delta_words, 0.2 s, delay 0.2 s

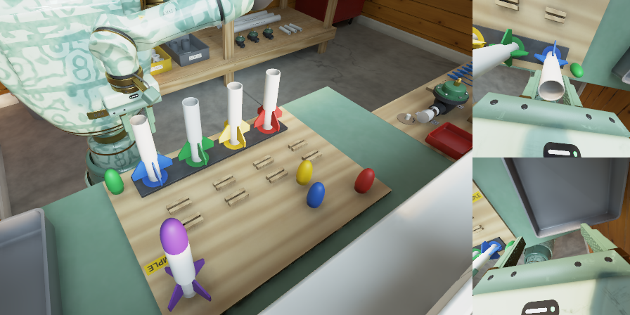R -475 371 254, 0 100 0, -90 0 -43, 110. L -216 432 509, 0 100 0, -83 0 -56, 39. Base. Camera 620, 1 71 70, 100 -1 0

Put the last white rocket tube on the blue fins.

R right 0 L down 3 tipaway 0 open 18 B500500500
